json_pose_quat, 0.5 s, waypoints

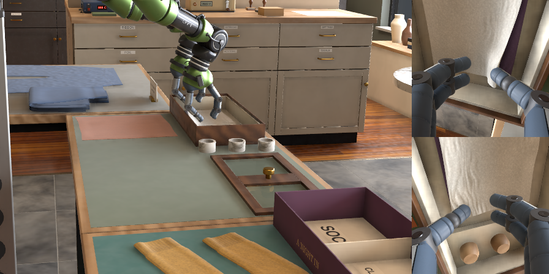R 520 23 55, 26 -2 -96, 96 -9 27, 24, tips 0 -21 146, 12 20 147, -12 20 147. L 542 242 57, 27 -2 -96, -96 10 -27, 24, tips 0 21 145, 12 -20 147, -12 -20 146. Base. Camera -121 -1893 545, 31 91 -27, 95 -31 2
{"right": {"position": [0.520, 0.023, 0.055], "rotation": [0.099, 0.733, 0.666, 0.091], "gripper": 0.024, "thumb": [0.000, -0.021, 0.146], "index": [0.012, 0.020, 0.147], "middle": [-0.012, 0.020, 0.147]}, "left": {"position": [0.542, 0.242, 0.057], "rotation": [0.092, -0.665, 0.734, -0.100], "gripper": 0.024, "thumb": [0.000, 0.021, 0.145], "index": [0.012, -0.020, 0.147], "middle": [-0.012, -0.020, 0.146]}, "base": [0.000, 0.000, 0.000]}

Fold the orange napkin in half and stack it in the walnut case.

{"right": {"position": [0.519, 0.022, 0.055]}, "left": {"position": [0.541, 0.240, 0.057], "thumb": [0.000, 0.021, 0.146]}}
